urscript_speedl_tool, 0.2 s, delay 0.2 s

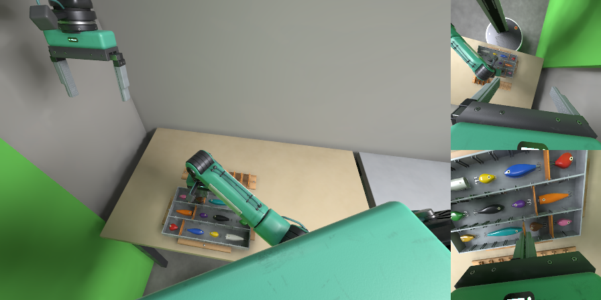R -80 745 380, 1 100 -1, -99 1 17, 1. L -281 268 384, -5 96 -28, -100 -2 9, 110. Base. Head -19 50. Camera 1648, 0 77 63, 100 0 0

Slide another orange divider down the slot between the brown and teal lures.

speedl(in_tool([0.006, 0.001, 0.014, -0.04, 0.01, 0.00]), a=5) # right
rq_move(255) # right
speedl(in_tool([0.000, 0.000, 0.000, 0.00, 0.00, 0.00]), a=5) # left
rq_move(0) # left
set_base([0.000, 0.000, 0.00])
set_head([0.00, 0.00])
